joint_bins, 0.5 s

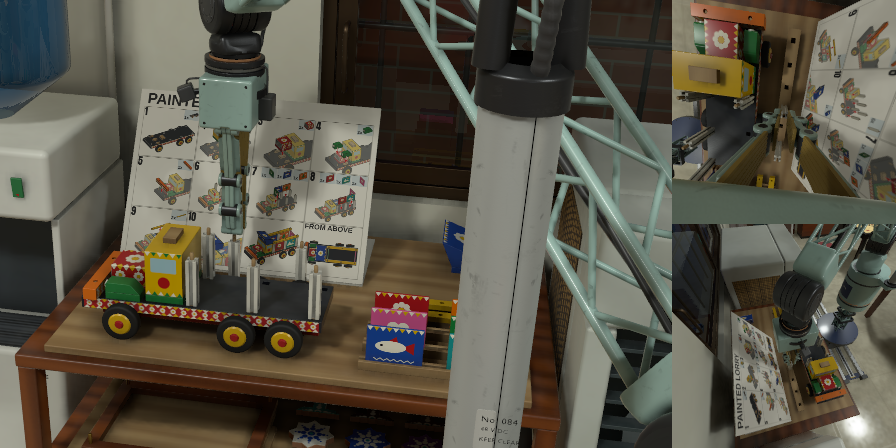R joints -38 51 69 0 60 128, 795 590 139, 0 0 -100, 100 0 0, 13. Torso joints 154. Camera -606 243 756, 91 12 -40, 15 -99 4

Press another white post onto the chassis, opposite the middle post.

128 131 130 128 123 128 19 128
